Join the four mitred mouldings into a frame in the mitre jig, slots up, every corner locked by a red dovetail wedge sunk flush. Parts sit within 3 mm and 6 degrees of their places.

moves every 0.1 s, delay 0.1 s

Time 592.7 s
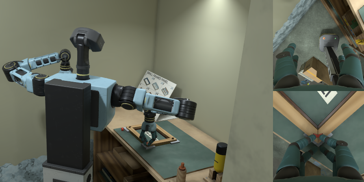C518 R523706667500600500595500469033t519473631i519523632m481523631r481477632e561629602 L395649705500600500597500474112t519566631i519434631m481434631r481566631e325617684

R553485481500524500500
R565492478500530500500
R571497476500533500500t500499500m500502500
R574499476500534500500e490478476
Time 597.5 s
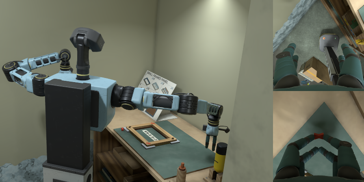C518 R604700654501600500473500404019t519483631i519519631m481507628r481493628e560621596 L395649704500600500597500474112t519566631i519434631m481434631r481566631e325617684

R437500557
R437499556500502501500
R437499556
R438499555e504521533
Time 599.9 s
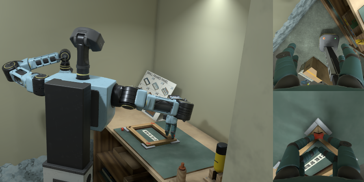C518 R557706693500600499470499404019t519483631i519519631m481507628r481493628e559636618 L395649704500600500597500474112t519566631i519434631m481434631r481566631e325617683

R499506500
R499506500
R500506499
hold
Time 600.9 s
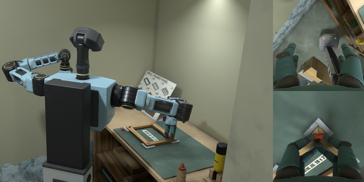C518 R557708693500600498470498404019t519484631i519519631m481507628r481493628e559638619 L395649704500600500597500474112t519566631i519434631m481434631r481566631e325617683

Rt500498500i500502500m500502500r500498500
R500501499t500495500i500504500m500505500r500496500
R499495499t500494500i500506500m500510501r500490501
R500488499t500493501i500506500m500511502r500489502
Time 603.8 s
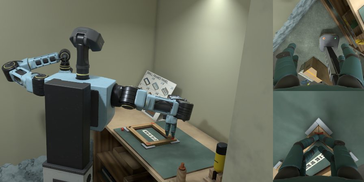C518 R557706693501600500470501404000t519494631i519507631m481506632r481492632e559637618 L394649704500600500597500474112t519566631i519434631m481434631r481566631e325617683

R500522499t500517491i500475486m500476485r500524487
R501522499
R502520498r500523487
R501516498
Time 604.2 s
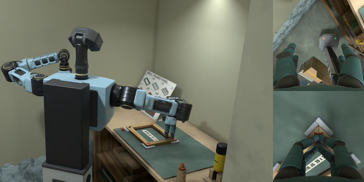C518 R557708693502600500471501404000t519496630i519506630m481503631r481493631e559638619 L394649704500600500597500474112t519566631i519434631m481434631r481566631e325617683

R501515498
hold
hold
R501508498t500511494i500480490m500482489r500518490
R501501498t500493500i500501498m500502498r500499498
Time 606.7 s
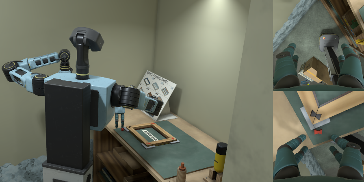C518 R477706722501600500510500401062t519461631i519539631m481539631r481461631e526651663 L394649704500600500597500474112t519566631i519434631m481434631r481566631e325617683

hold
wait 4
R501500498
hold
hold
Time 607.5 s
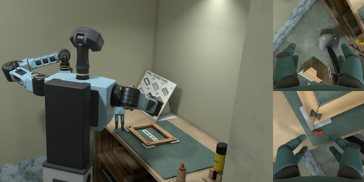C518 R477707722500600500510500400062t519461631i519539631m481539631r481461631e526651662 L394649704500600500597500474112t519566631i519434631m481434631r481566631e325617683

R501500499
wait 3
R500506499t500512500i500488500m500488500r500512500
R499512499
R499515498t500512500i500488500m500488500r500512500
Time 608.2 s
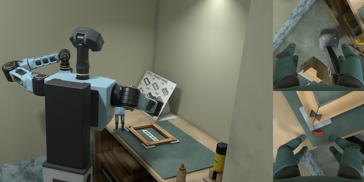C518 R477709722500600500510500400046t519469631i519532631m481532631r481468631e526652662 L394649704500600500597500474112t519566631i519434631m481434631r481566631e325617683

R500514498500500501500t500512500i500488500m500488500r500513500
R501509499t500512500i500488500m500488500r500513500
R501504499t500505500i500494500m500494500r500505499
Rt500504499i500493499m500494499r500507498
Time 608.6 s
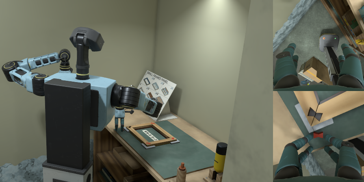C518 R477713722500600500510500401022t519482631i519520631m481520631r481481631e525653662 L394649704500600500597500474112t519566631i519434631m481434631r481566631e325617683

Rt500507497i500489496m500490496r500511496
Ri500488496m500489496r500511496
R500498499t500507498r500509497
R500490499m500496499r500504499
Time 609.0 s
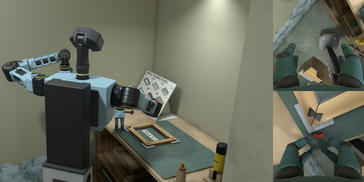C518 R477713722500600500510500401019t519483630i519518631m481511628r481490628e525653662 L394649704500600500597500474112t519566631i519434631m481434631r481566631e325617683

R502479499500501500500
R508468501500506500500
R515464504500513500500
R523472507500521500500
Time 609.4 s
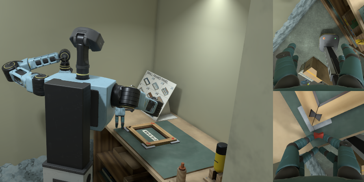C518 R478706722500600500506500400019t519483630i519518631m481509627r481493627e527650662 L394649704500600500597500474112t519566631i519434631m481434631r481566631e325617683

R528485509500526500500
R527500508500525500500
R522508506500521499500
R514513503500513499500
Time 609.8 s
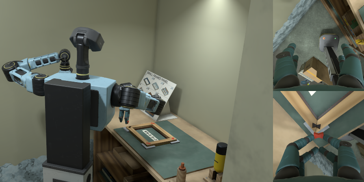C518 R488702726500600500476500403019t519483630i519518631m481508627r481493627e529649661 L395649704500600500597500474112t519566631i519434631m481434631r481566631e325617683

R507513501
R502509499
hold
hold
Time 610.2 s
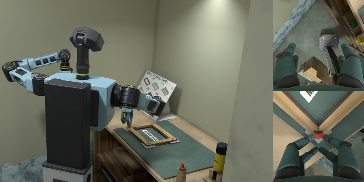C518 R489705727500600500471500404019t519483630i519518631m481508627r481493627e529650661 L394649704500600500597500474112t519566631i519434631m481434631r481566631e325617683

R501500499
hold
hold
R500502500499501501500
R500504500
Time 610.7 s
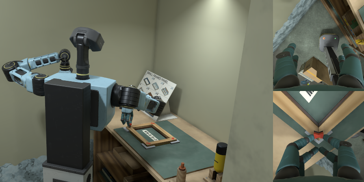C518 R489706727500600500471500404019t519483630i519518631m481508627r481493627e529650661 L395649704500600500597500474112t519566631i519434631m481434631r481566631e325617683

R500505500
R501506499499500500500
R501506499
R500506499
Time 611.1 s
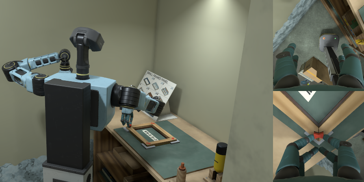C518 R490708727500600498470498405019t519483630i519518631m481508627r481493627e528650661 L395649704500600500597500474112t519566631i519434631m481434631r481566631e325617683

R500504499
hold
hold
hold
R500503498t500503499i500494498
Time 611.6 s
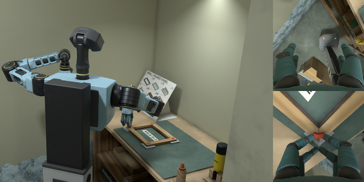C518 R489708727500600498470499405019t519483630i519519631m481508627r481493627e528651661 L394649704500600500597500474112t519566631i519434631m481434631r481566631e325617683

Rt500499500i500499500
Rt500498500i500502500m500502500r500498500
R500502499t500496500i500504500m500505500r500495500
R501495499t500496500i500505500
R501488499
R502484498501500500500t500497501i500502500m500504501r500495501
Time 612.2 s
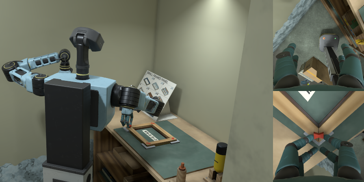C518 R489708727500600498470498405026t519479630i519522631m481512627r481489627e528650662 L394649704500600500597500474112t519566631i519434631m481434631r481566631e325617683

R502485497502499500500t500499501m500506502r500492502
R502491497m500507503r500491503
R502495497m500507502
Rt499499501m500505502r500495502
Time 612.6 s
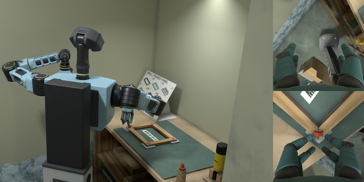C518 R490704727500600500471500404029t519478631i519523631m481519630r481481630e530649661 L394649704500600500597500474112t519566631i519434631m481434631r481566631e325617683

Rt499499500
Rm500502501
hold
R500500499t500505500i500496500m500495500r500505500
R500501499
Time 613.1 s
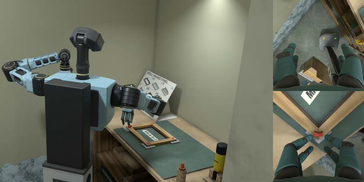C518 R490703727500600500471500404028t518478631i519522631m481522631r481479631e530649661 L395649704500600500597500474112t519566631i519434631m481434631r481566631e325617683

Rt500505500m500495500r500505500
Rt500505500i500496501m500495500r500505500
R500501499t500505500m500495500r500505500
Rt500505500i500496500m500495500r500505500
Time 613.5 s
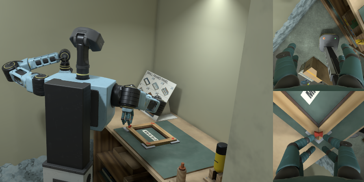C518 R490704727500600500471500404017t518485631i519518631m481515631r481485631e530649661 L395649704500600500597500474112t519566631i519434631m481434631r481566631e325617683

Rt500505500i500495500m500495500r500505500
R501501498t500505500i500495500m500495500r500505500
Rt500505500i500495500m500495500r500505500
Rt500505500i500495500m500495500r500505500
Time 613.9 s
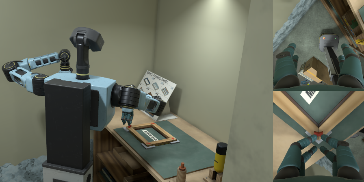C518 R490704726500600500471500404005t518491631i519513631m481510631r481491631e530649661 L394649704500600500597500474112t519566631i519434631m481434631r481566631e325617683

R500501499t500505500i500495500m500495500r500505500
Ri500495500m500496500r500504500
R500503499i500495500
R500505499t500503499i500496498m500495498r500505498
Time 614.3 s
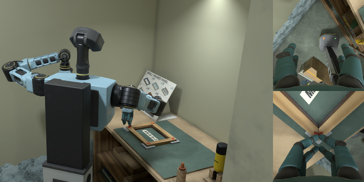C518 R490705726500600500471500404000t518495631i519508632m481507632r481493632e530650661 L394649704500600500597500474112t519566631i519434631m481434631r481566631e325617683

R500509499t500504498i500494497m500493497r500507497
R501513499t500506497i500491496m500490495r500510495
R501517498t500512494i500482491m500481490r500519490
R501521499t500516492i500476487m500475485r500525485
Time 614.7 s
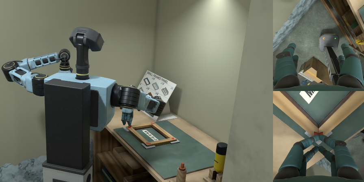C518 R490706726501600500471500404000t518497630i519507630m481505631r481495631e529650661 L394649704500600500597500474112t519566631i519434631m481434631r481566631e325617683

R501522499
R502521499
R502518499
hold
